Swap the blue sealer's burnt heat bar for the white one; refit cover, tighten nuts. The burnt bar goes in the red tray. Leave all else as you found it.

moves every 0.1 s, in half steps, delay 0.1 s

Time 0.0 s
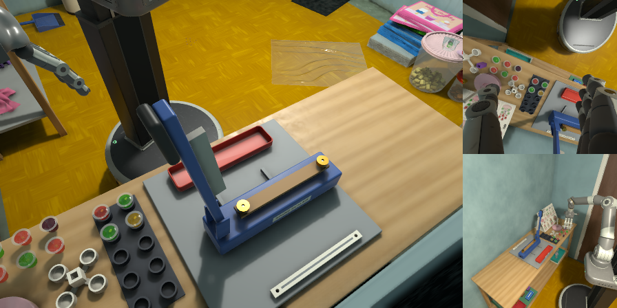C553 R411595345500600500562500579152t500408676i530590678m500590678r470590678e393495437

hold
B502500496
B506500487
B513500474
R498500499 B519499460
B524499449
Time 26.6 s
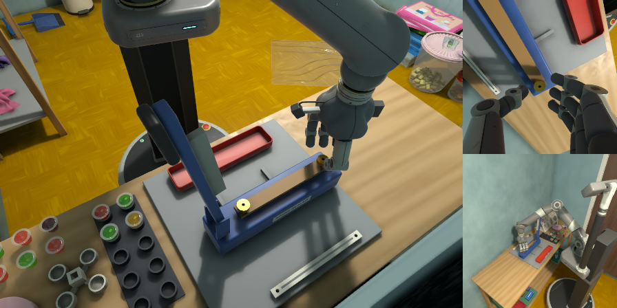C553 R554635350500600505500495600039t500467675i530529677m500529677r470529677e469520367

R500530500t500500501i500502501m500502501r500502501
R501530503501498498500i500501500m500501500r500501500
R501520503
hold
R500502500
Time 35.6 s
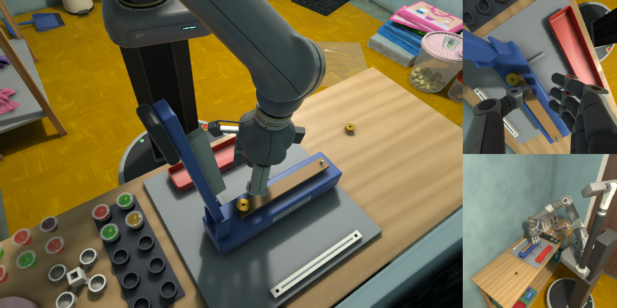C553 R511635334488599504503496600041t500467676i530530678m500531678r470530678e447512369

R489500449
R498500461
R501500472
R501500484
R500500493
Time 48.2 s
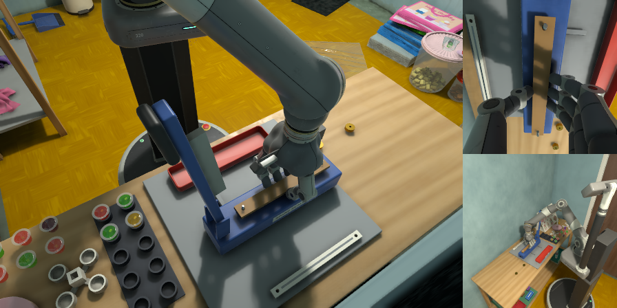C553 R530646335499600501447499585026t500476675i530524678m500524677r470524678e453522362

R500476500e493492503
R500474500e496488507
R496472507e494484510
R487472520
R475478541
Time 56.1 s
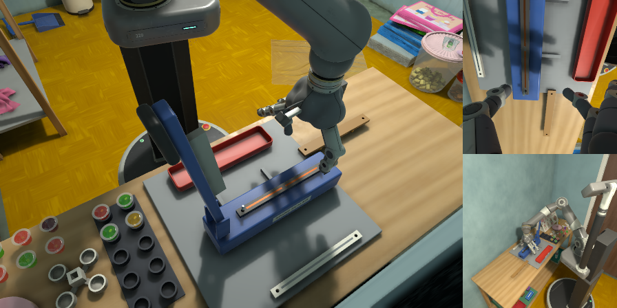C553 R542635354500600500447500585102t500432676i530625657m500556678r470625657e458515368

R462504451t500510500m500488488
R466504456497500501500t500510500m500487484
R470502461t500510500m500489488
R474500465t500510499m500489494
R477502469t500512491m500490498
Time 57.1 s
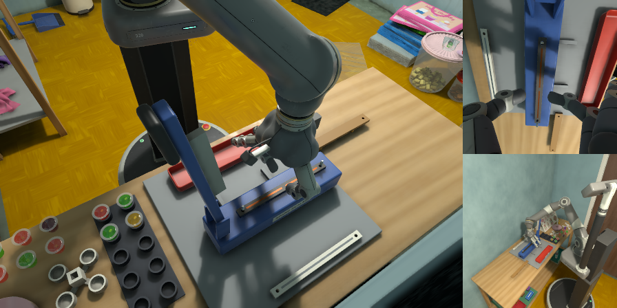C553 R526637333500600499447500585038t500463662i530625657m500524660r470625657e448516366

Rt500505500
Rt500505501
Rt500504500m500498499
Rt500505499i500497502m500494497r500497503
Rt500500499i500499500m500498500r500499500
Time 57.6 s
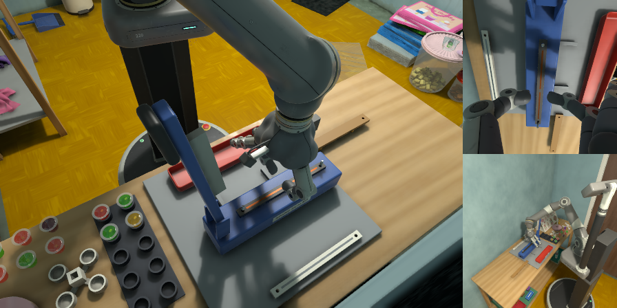C553 R526637333500600499447500585027t500473658i530625657m500523660r470625657e448517366

Rt500503499i500499501m500495498r500498502
Rt500501501i500502498m500503502r500502498
Rm500503501
hold
R505508503i500505496r500502498e498510492
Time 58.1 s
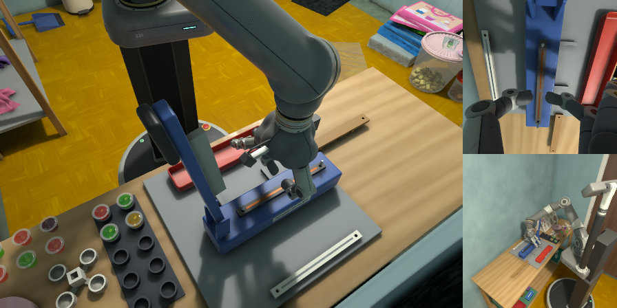C553 R526637333500600499447500585022t500475658i530622659m500521660r470623658e448517366

R513526510i500505496e506520487
R518542513501500498500e518524485
R519548514e521526485
R515544509500502500500
R507540504
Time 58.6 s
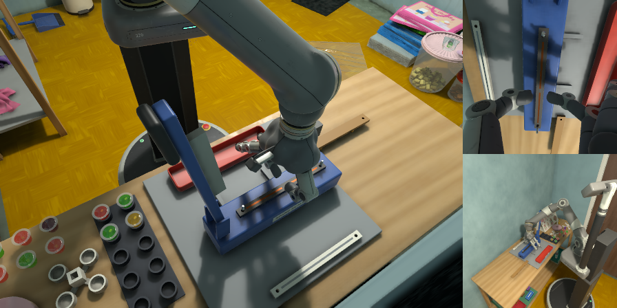C553 R529644335500600500447500585024t500475658i530624657m500522660r470622659e451522363

R503532502
R501522503
R499512502
hold
hold
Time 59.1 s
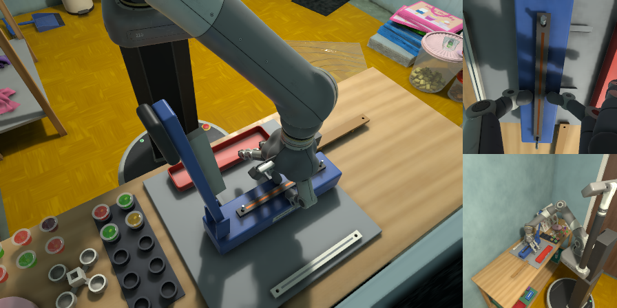C553 R530652336500600500448500585024t500475658i530625657m500522660r470622659e454526361

Rt500504500m500496500r500502498
Rt500505500m500495500
hold
Rt500504500m500495500
Rt500499500m500499500
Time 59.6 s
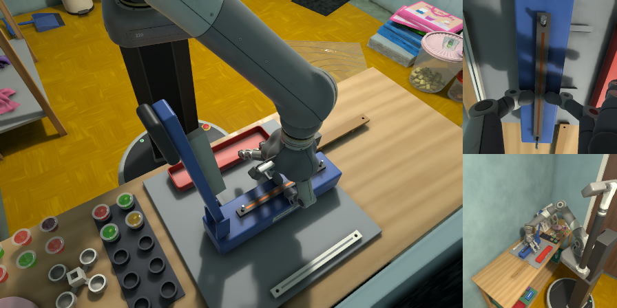C553 R530652336500600500447500585015t500480658i530625657m500518660r470621660e454526361

Rt500501498i500498501m500495497r500501499
Rt500504497i500494505m500490495r500498502
Rt500507496i500493506m500488493r500494505
Ri500492506m500489495r500492506
R500494500t500508497i500492506m500489495r500491506
R500488500i500492506r500493505
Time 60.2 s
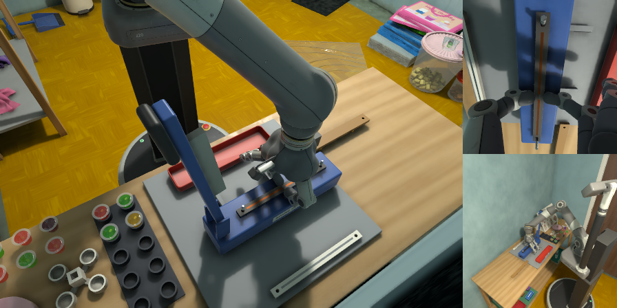C553 R530652336500600500447500585013t500480657i530618663m500515659r470616664e453526360

R500482500i500492505m500488495r500492505
R500478500t500508496i500492505r500492505
R498476499i500492505
R498474499i500492505m500488494r500495503
R500474500i500492504r500496502
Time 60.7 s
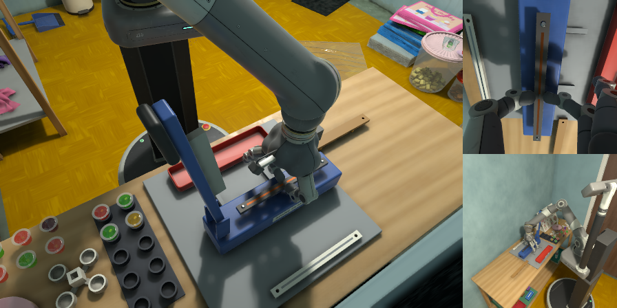C553 R530648336500600500447500585012t500480657i530606671m500516660r470604672e453523362

R499474502
R488476509
R472478518i500496501r500497501
R452486532
R439492542e448472520
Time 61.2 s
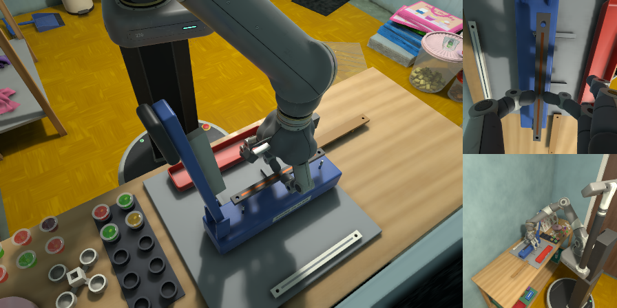C553 R526641339500600500447500585012t500480657i530595676m500515660r470598675e449517365

R427496549r500497501e442470525
R421500552
R421500555
R422500553
R426500551
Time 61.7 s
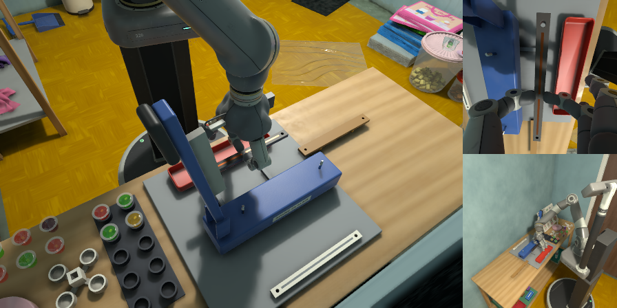C553 R506640353500600499447501585012t500480657i530594676m500516660r470595676e435508373

R431502547
R440506540
R451514533
R469526521
R485532509502500501500
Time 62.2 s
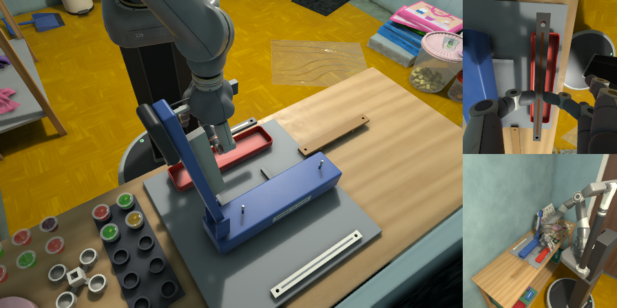C553 R490642363501600499447501585012t500480657i530594676m500515660r470595676e425500383

R496528502
R499520502
R500510500
R500504500
hold
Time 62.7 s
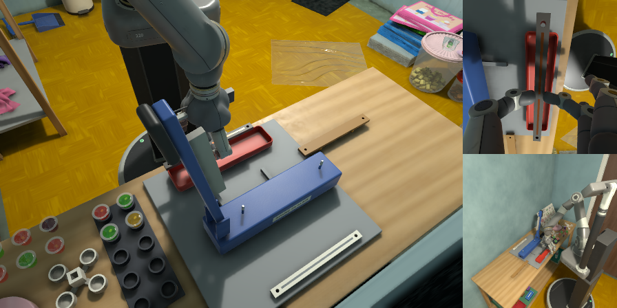C553 R488648364500600500447500585012t500480657i530594676m500515660r470595676e426503379

hold
hold
R512510507
R525524513e521520473
R530534516
R525538513
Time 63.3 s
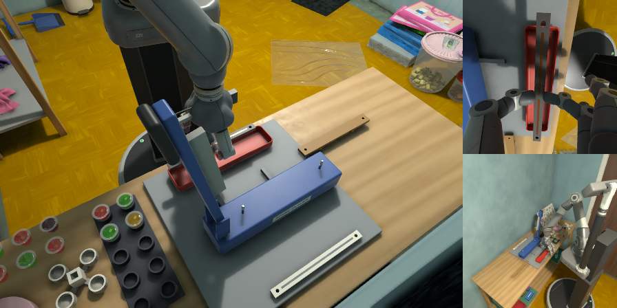C553 R491651366500600500447500585012t500480657i530594676m500515660r470595676e429505376

R518536509
R509532505
R502524501
R502516501
hold
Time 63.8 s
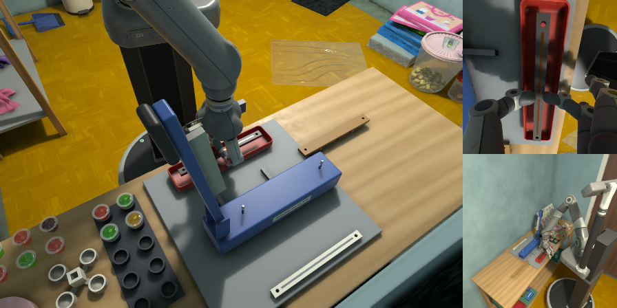C553 R495661368500600500447500585012t500480657i530594676m500515660r470595676e436512369

hold
hold
hold
R500500500t500504498m500493497
Rt500499500m500499500
Rt500498500m500501500
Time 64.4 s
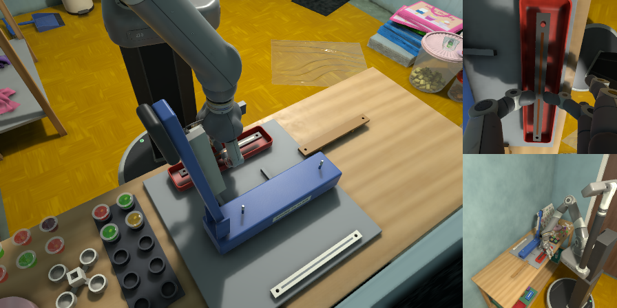C553 R495661368500600500447500585012t500480657i530594676m500516660r470595676e437512369

Rt500497500m500503500
Rt500497499m500504499
Rt500497500i500512494m500505500r500512494
Ri500517491m500504500r500520489
Ri500521488r500520488
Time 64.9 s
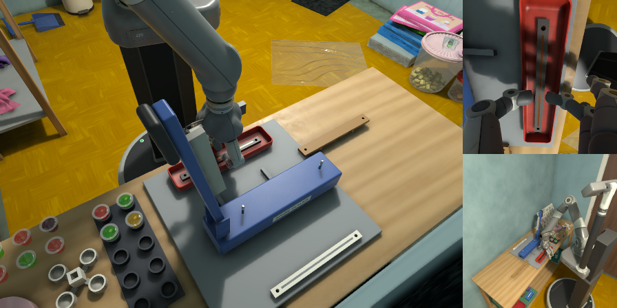C553 R495661368500600500447500585020t500476657i530596675m500520660r470597675e437512369

Ri500515490r500516489
Ri500512492m500501500r500512491
R500492500i500509493
R500478500i500506495r500504496
R497462501r500502498
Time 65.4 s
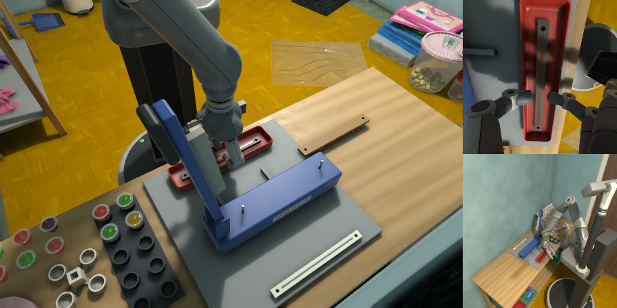C553 R495660368500600500447500585024t500475658i530623659m500522660r470623659e436512369

R497450501i500504496
R500448500
R500454500i500505496
R500468500
hold
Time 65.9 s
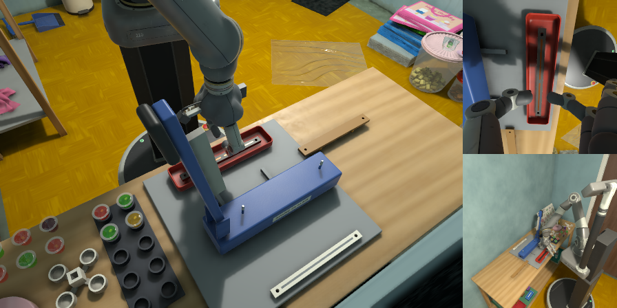C553 R495648368500600500447500585024t500475658i530623659m500523660r470624657e432503377

Ri500501499
hold
hold
Rt500498503i500498501m500503503r500499501
Rt500484514i500491507m500517513r500491507
Rt500462521i500479515m500541520r500479515
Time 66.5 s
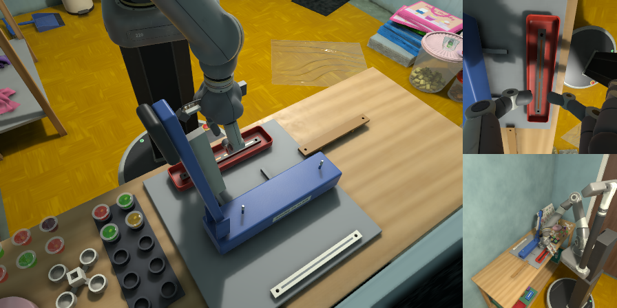C553 R495647368500600500447500585025t500475658i530624658m500523661r470624657e431503378

Rt500445516i500472517m500555515r500471518
Rt500447506i500475514m500549505r500475514
Rt500468499
Rt500482496m500513497
hold
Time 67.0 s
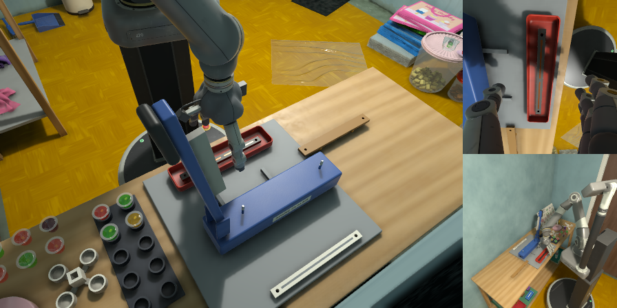C553 R495647368500600500447500585149t500414678i530593677m500586679r470593677e431503378

hold
R505468496t500507499i500490500m500492500r500491500e483490516
R515440488t500511499i500487500m500488500r500487500
R535444465500502500500t500511500i500488500m500488500r500488500
R562464442500504500500t500509500i500488500m500489500r500489500
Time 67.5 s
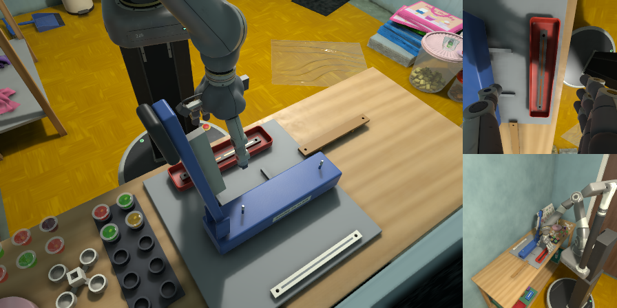C553 R496640367500600500447500585144t500415677i530582678m500582678r470583678e429500382

R579484429502506501500t500508500i500488500m500489500r500488500
R582496428502506501500t500507500i500488500m500489500r500488500
R580500427500506500500t500506499i500488500m500489500r500489500
R580500427500506500500t500507499i500488500m500489500r500488500
R580500427500508500500t500508499i500488500m500488500r500488500
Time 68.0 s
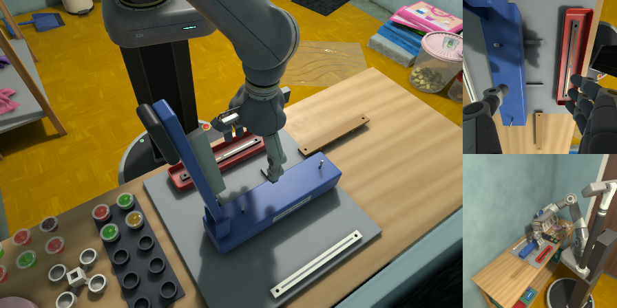C553 R516636349499600501452499587116t500426676i530565678m500565678r470565678e440508372

R580500427500508500500t500509500i500488500m500488500r500488500e558552463
R580500427500506500500t500510500i500488500m500488500r500488500
R578500426498506499500t500510500i500488500m500488500r500488500
R580500427498506499500t500511500i500488500m500488500r500488500
R579500429498506499500t500511500i500488500m500488500r500488500
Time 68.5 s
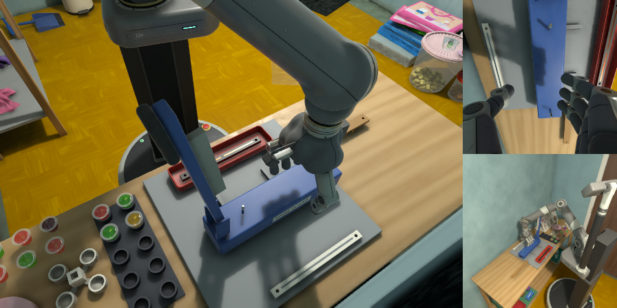C553 R538636329499600503457497590086t500438676i530547678m500548678r470547678e458523363

R579506429498506499500t500511500i500488500m500488500r500488500
R573514435498506499500t500512500i500495500m500494500r500495500
R553534453497504501500t500512500i500495500m500495500r500495500
R531552470497502501500t500512500i500497500m500496500r500496500
R512558484t500512500
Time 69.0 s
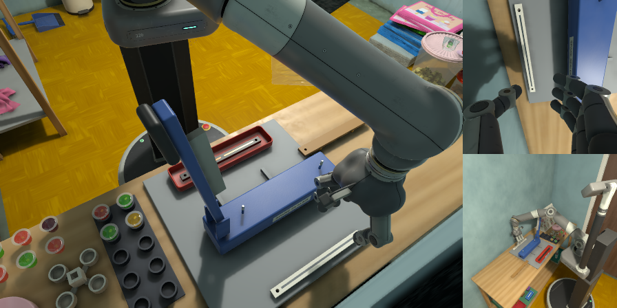C553 R558640312498600504462496592057t500454676i530533678m500534678r470534678e480540361

R503550495t500501500r500498500e501534491
R500536500t500505499i500496499m500496499r500496499
R498524499t500502500i500499500m500499500r500499500
R500512500t500507498i500498499m500497499r500497499
Rt500503500i500502500m500501500r500501500
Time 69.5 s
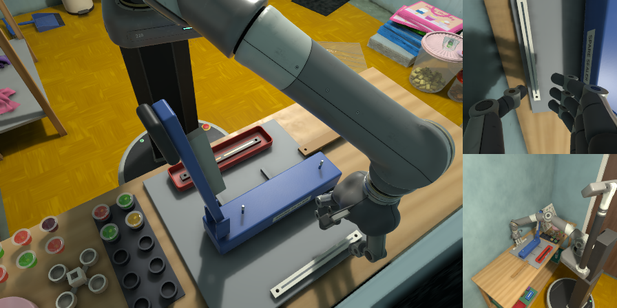C553 R560651310498600503462496593043t500463676i530529678m500529678r470529678e483550359

Rt500503500i500499500m500499500r500499500
Rt500506499i500497500m500497500r500497500
Rt500501500i500500501m500501500r500501500
Ri500502500m500502500r500502500
Rt500498501
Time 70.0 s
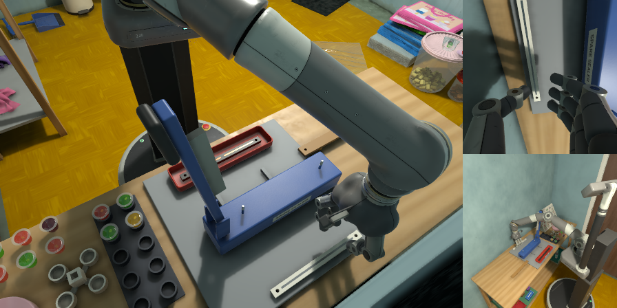C553 R560652310499600503462497593036t500469675i530528678m500528678r470528678e483550359

Ri500502500
R500504500
R506518499
R510536499
R510542499
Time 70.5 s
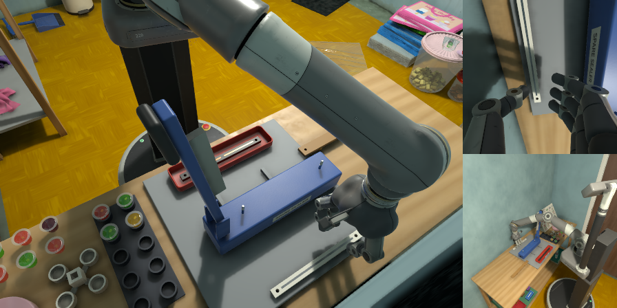C553 R560655310499600503462497593040t500467676i530530678m500530678r470530678e484551359

R506538499
R501526498
R500518500501502498500
R502508501
R500502500
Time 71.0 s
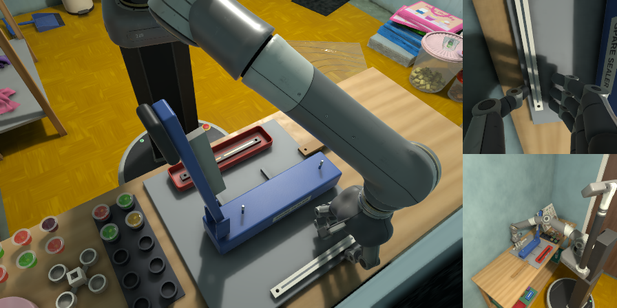C553 R562663310499600504463496593040t500467676i530530678m500530678r470530678e486557359

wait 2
Rt500505500i500495500m500496500r500496500
R500502500
Rt500505500m500496500r500496500
Rt500505500i500495500m500496500r500496500
Rt500500499i500495500m500496500r500496500
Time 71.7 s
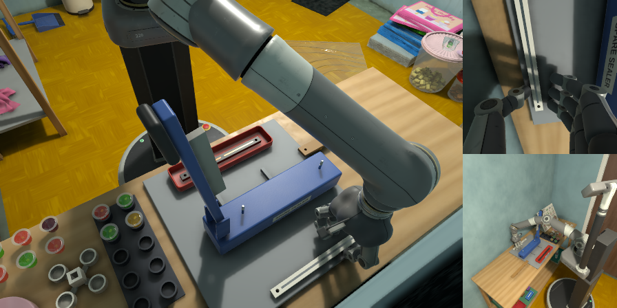C553 R562663310499600504463496593033t500470676i530527678m500527678r470527678e486558359

Rt500499500m500496500r500496500
Ri500495500m500496500r500496500
Ri500495500m500496500r500496500
R500502500498498499500i500494500m500496500r500496500
R500500500494498499500m500496500r500496500
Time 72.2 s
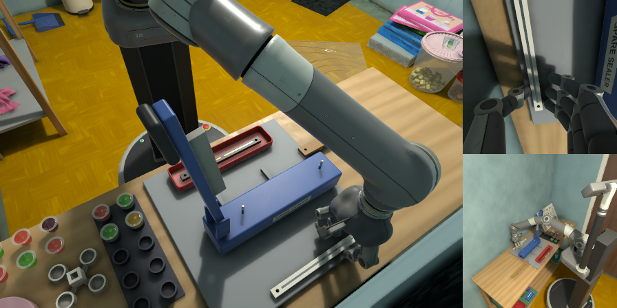C553 R562663310499600504463496593028t500470676i530524679m500520678r470520678e486558359

R500498500492500497500i500493499m500496500r500496500
R500498500495500497500i500493499m500496500r500496500
Ri500494499m500496500r500496500
Rt500501500i500495500m500496500r500496500
Ri500496500m500496500r500496500
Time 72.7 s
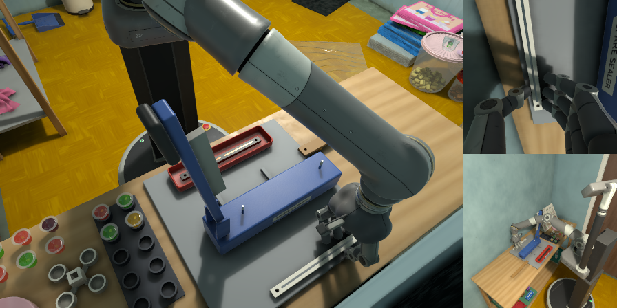C553 R562662310500600500463500593022t500470676i530515678m500515678r470515678e484555359

Ri500496500m500496500r500495500
Ri500495500m500496500r500495500
Rm500495500r500501500
Ri500496500
Rt500505499i500500499m500500499r500498499
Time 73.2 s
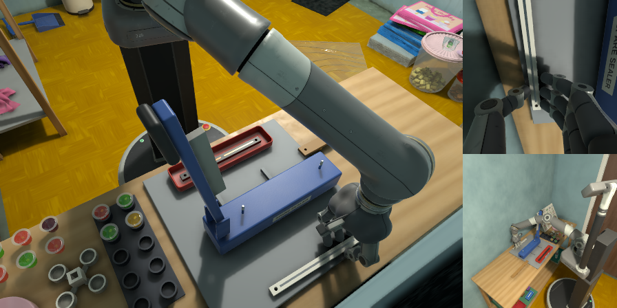C553 R562662310500600500463500593016t500470676i530509678m500509678r470512678e484555359

Rt500508498i500499499m500499499r500495499
Rt500511497i500498498m500498498r500493498
Ri500498499
Rt500507498m500497499r500493498
Rt500503500i500501501m500498500r500495499
hold
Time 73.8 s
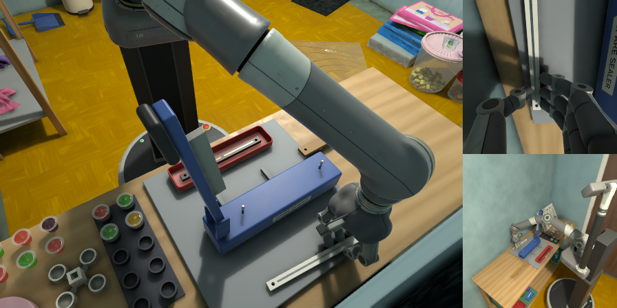C553 R562662310500600500463501593011t500474675i530507676m500509677r470511678e484555359

Rt500503499
R509502508
R523502519
R537502532
R546502540t500504499i500499500m500497499
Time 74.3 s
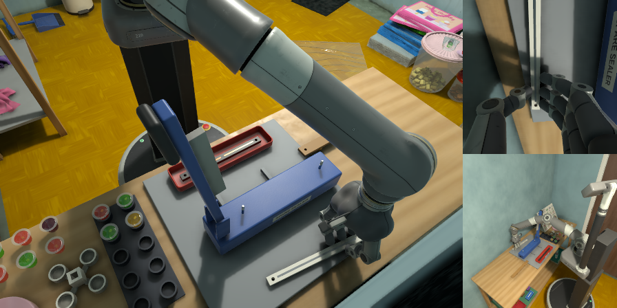C553 R564662312500600499463501593012t500474676i530508677m500508678r470509678e486555359

R552502546
R553502547
R552502546
R552502546e529510518
R550502545e530514516
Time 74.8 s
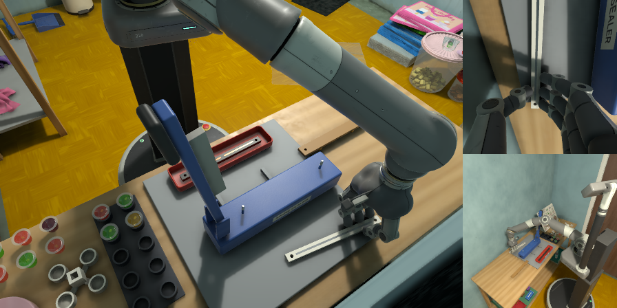C553 R576662323500600499463501593010t500474675i530508677m500508677r470508678e495555364

R546502543
R541502537
R533502530
R524502522
R517502515i500498499r500498499
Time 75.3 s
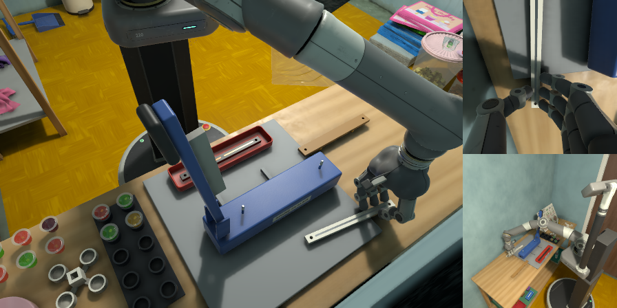C553 R588662333500600499463501593010t500474675i530508677m500507677r470508678e502558369

Ri500499500
R502500501t500503500i500499500r500498500
hold
Rt500501500m500500501r500499500
Rm500501501
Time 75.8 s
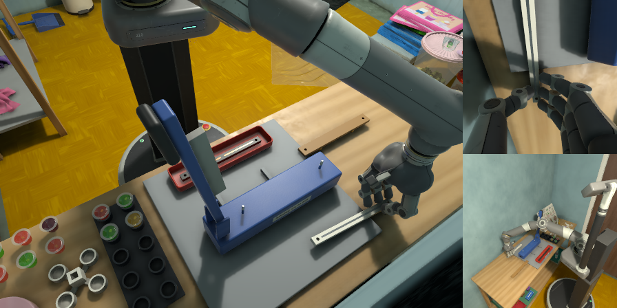C553 R590662335500600500463501593005t500477675i530507677m500506677r470506678e504558370

Rt500498500i500505501m500506501r500505500
Rt500495501i500514501m500515501r500514501
Rt500493501i500520501m500520501r500520501
Rt500493501m500516500r500517500
Rt500494501i500510500
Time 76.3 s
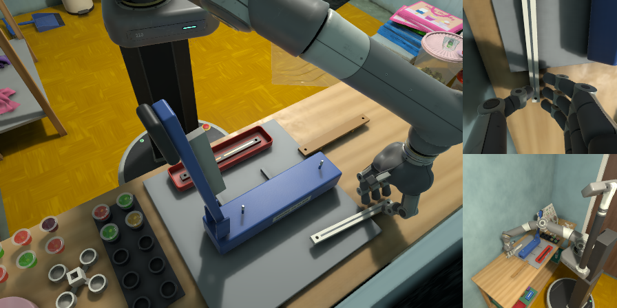C553 R590662335500600500463501593020t500475675i530518678m500518678r470517678e504558370

hold
Rt500499500
Rm500501500
hold
Rt500501500
R499500494502494501500
R499500490503488502500
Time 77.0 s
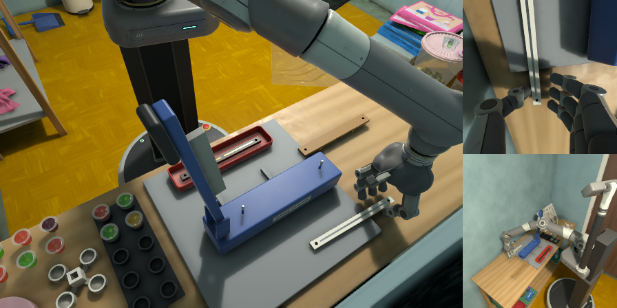C553 R590662335500600500463500593034t500470676i530527678m500527678r470527678e504558370

R501502487504486500500
R500504488503486502500
R498506492503492502500
R499506497
hold
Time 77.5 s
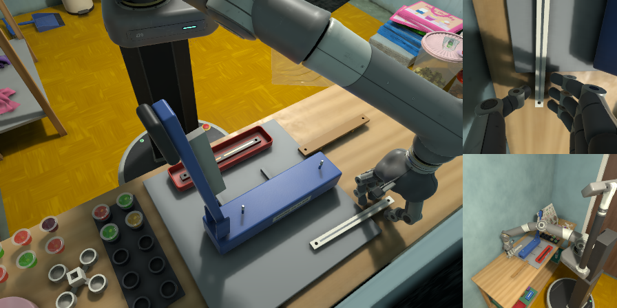C553 R590663332499600503453496588034t500470676i530527678m500527678r470527678e507563371

hold
hold
R500502500500498500500t500505500i500495500m500495500r500496500
hold
R499502502500498500500t500505500i500495500m500495500r500496500
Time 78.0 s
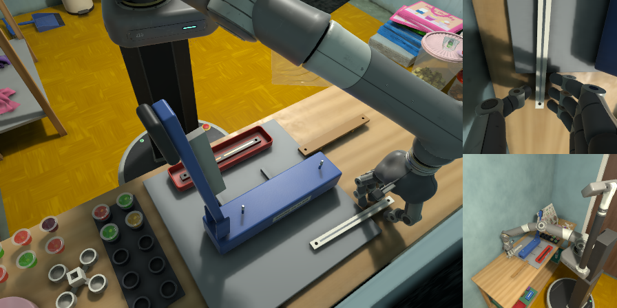C553 R590664332498600503452496588030t500472676i530525678m500525678r470526678e507564371

Rt500505500i500495500m500495500r500496500
Rt500505500i500495500m500495500r500496500
Rt500505500i500495500m500495500r500496500
Rt500505500i500494500m500495500r500496500
Rt500505500i500494500m500495500r500496500
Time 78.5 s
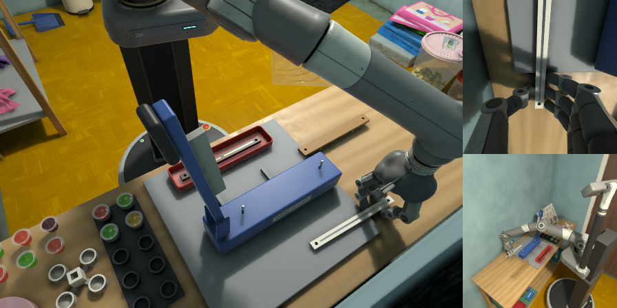C553 R590664332498600503452496587017t500479676i530520678m500519678r470520678e507564371

Rt500500499i500494500m500500499r500496501
Rt500500499i500496499m500500499r500501500
Rt500510496i500495497m500495498r500497498
Rt500518493i500491496m500490497r500494497
Rt500523490i500488495m500487496r500490496
R502500501
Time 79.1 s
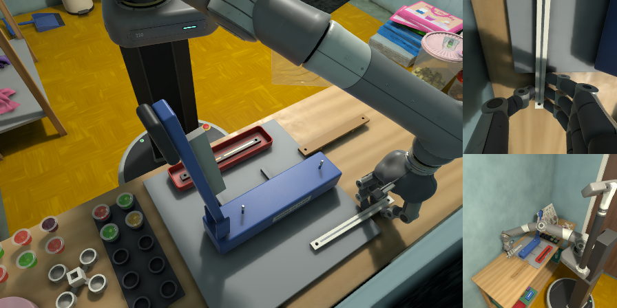C553 R590664332498600504452496588014t500480676i530517678m500517678r470518678e507564371

R503500502r500489496
Rt500520491
R502500501t500515494i500491497m500490497r500492497
Rt500514495r500493498
hold
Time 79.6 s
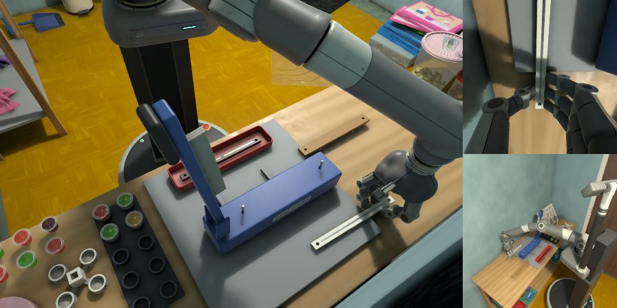C553 R590664332498600503452496588013t500482675i530517678m500517678r470518678e507564372

hold
R500494500
R500486500
R500476500
R500464500
